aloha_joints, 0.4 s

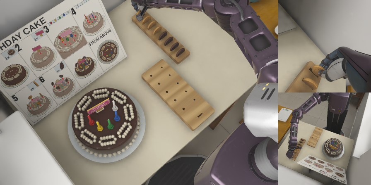R joints 77 37 -105 52 62 -35 39, 663 -319 62, 1 -16 -99, 100 -8 2, 3, tips 13 31 104, 20 47 105, 5 47 105, -8 34 50, -18 33 45. Torso joints 652. Base. Camera 140 213 991, 28 -28 -92, -72 -70 -1
[1.341, 0.648, -1.836, 0.900, 1.086, -0.617, 0.686, 0.04, 0.013, 0.031, 0.104, 0.020, 0.047, 0.105, 0.005, 0.047, 0.105, -0.008, 0.034, 0.050, -0.018, 0.033, 0.045, 0.652, 0.000, 0.000, 0.000]

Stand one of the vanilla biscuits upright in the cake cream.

[1.489, 0.765, -1.879, 1.404, 0.868, -0.872, 1.021, 0.00, 0.014, 0.038, 0.102, 0.019, 0.044, 0.104, 0.005, 0.044, 0.103, -0.008, 0.034, 0.049, -0.018, 0.034, 0.044, 0.651, 0.000, 0.000, 0.000]
